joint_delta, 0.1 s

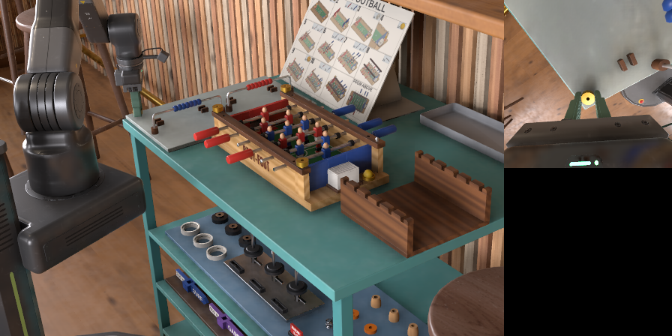R joints -37 52 90 0 38 84, 491 245 28, 0 0 -100, -72 -69 0, 23. Torso joints 423. Base. Camera -849 -1341 897, 66 59 -46, 64 -77 -7

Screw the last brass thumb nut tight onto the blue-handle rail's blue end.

R502483507496506496477 B500500500
